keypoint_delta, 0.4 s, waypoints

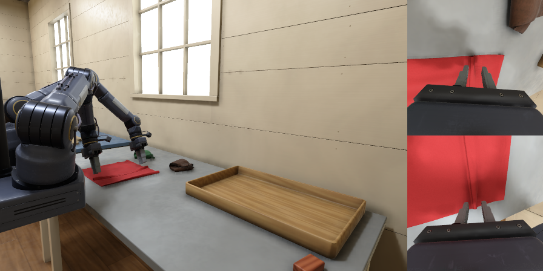R -492 366 1079, 30 90 -30, 65 -43 -63, 30. L -321 364 1253, 31 91 -29, 65 -43 -63, 31. Base. Camera 1208, 0 17 99, 100 -3 0

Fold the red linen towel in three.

R490483510497502503498503502 L490484510498502501497501502 B500500500
